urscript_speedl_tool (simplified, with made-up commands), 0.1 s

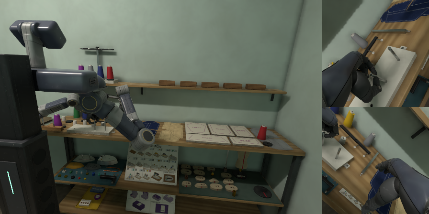R -236 365 1039, -1 100 9, -10 -9 99, 96, tips 15 -12 123, 21 106 124, 4 106 125, -13 107 122, -28 104 102. L -469 454 1126, 5 100 6, -59 8 -80, 0, tips 18 -35 106, 19 -53 108, 7 -43 64, -10 -40 58, -21 -39 54. Base. Camera 522, 1 27 96, 100 -3 0

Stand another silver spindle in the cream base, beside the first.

right: speedl(in_tool([0.000, 0.000, 0.000, 0.00, 0.00, 0.00]), a=5)
right: rq_move(0)
right: set_thumb([0.000, 0.000, 0.000])
right: set_index([0.000, 0.000, 0.000])
right: set_middle([0.000, 0.000, 0.000])
right: set_ring([0.000, 0.000, 0.000])
right: set_little([0.000, 0.000, 0.000])
left: speedl(in_tool([0.000, 0.000, 0.000, 0.00, 0.00, 0.00]), a=5)
left: rq_move(254)
left: set_thumb([-0.010, 0.030, 0.020])
left: set_index([-0.010, -0.020, 0.020])
left: set_middle([0.000, 0.000, 0.000])
left: set_ring([0.000, 0.000, 0.000])
left: set_little([0.000, 0.000, 0.000])
set_base([0.000, 0.000, 0.00])
